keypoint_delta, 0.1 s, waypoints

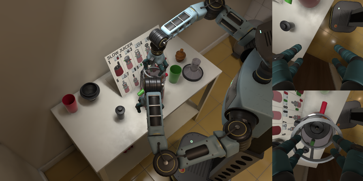R 106 1012 767, 0 100 -2, 85 -1 -53, 69, tips 19 -44 131, 19 41 131, -19 39 131, -19 -43 131. L 71 1034 533, 0 100 0, 93 0 -36, 71, tips 18 44 131, 19 -44 131, -19 -44 131, -19 44 131. Base. Camera 1337, 1 85 53, 100 -1 0

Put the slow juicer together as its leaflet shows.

R500503500464500524534499476t505465489i500547483m500550482r500454482 L500500500504500498496500501t500500500i500500500m500500500r500500500 B500500500
